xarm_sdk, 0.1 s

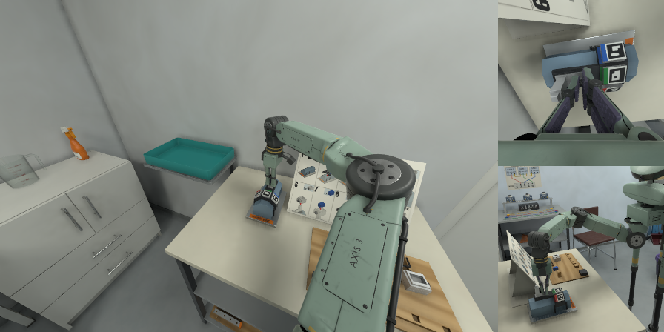R 809 153 922, 0 0 -100, -99 16 0, 4. Base. Camera 239 33 1360, 79 31 -53, 37 -93 0
arm.set_servo_cartesian([808.7, 153.3, 921.9, -179.9, 0.1, -99.2])
arm.set_gripper_position(31)
base.move(0.0, 0.0, 0.0)

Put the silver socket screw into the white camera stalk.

arm.set_servo_cartesian([808.9, 153.1, 920.9, -179.9, 0.1, -99.2])
arm.set_gripper_position(137)
